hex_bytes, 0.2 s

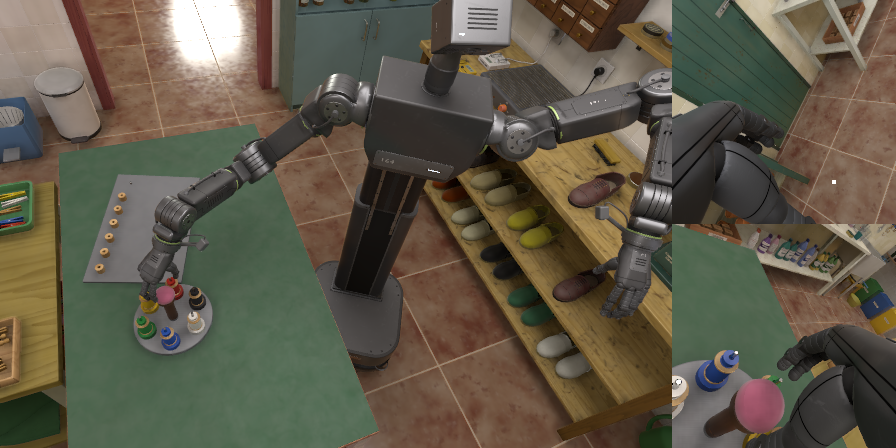R -302 977 509, 1 100 -1, -52 0 -85, 61, tips 13 2 105, 20 77 106, 5 76 106, -8 35 55, -18 33 48. L 640 713 419, 0 100 0, 18 0 98, 81, tips 13 10 103, 18 -89 104, 3 -90 105, -11 -90 102, -24 -88 86. Base. Camera 1156, 10 79 60, 99 -12 0

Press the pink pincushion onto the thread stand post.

7FB6067388008008003E18008008008008008008008008008007F4805800800800800800800800800800000800800800800800800800800800800800800800800800800800800
